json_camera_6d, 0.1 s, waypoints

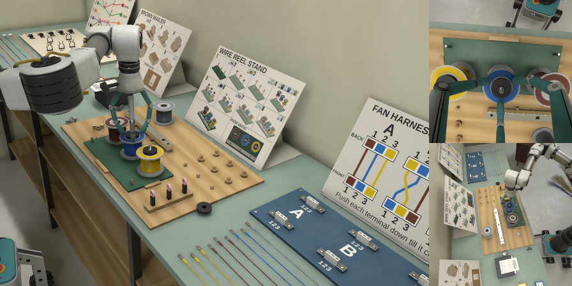R -250 -31 1320, -5 86 51, -18 -51 84, 54, tips 0 -32 199, 29 17 200, -30 17 200. Base. Camera 747, 5 -86 -50
{"arm": {"position": [-0.250, -0.031, 1.320], "rotation": [-0.982, 0.049, -0.185, -0.184, -0.507, 0.842], "gripper": 0.054, "thumb": [0.000, -0.032, 0.199], "index": [0.029, 0.017, 0.200], "middle": [-0.030, 0.017, 0.200]}, "base": [0.000, 0.000, 0.000]}

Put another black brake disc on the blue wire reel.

{"arm": {"position": [-0.249, -0.044, 1.313], "rotation": [-0.982, 0.054, -0.181, -0.183, -0.509, 0.841], "gripper": 0.055, "thumb": [0.000, -0.032, 0.199], "index": [0.030, 0.017, 0.200], "middle": [-0.031, 0.018, 0.200]}, "base": [0.000, 0.000, -0.001]}
